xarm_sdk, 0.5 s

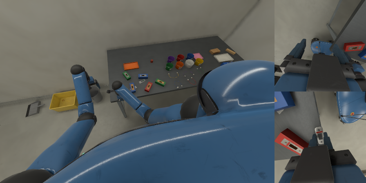R 480 -37 12, 2 0 -100, -97 22 -2, 25. L 604 160 125, 0 0 -100, 0 -100 0, 94. Camera 90 -26 788, 45 -19 -87, -40 -92 0
right.set_servo_cartesian([479.8, -36.9, 11.7, -178.7, 0.1, -103.0])
right.set_gripper_position(223)
left.set_servo_cartesian([604.0, 159.7, 124.9, 180.0, 0.0, 0.0])
left.set_gripper_position(850)

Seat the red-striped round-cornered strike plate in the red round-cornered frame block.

right.set_servo_cartesian([487.2, -39.9, 23.1, -178.9, 4.8, -103.0])
right.set_gripper_position(211)
left.set_servo_cartesian([604.7, 159.6, 124.5, 180.0, 0.0, 0.0])
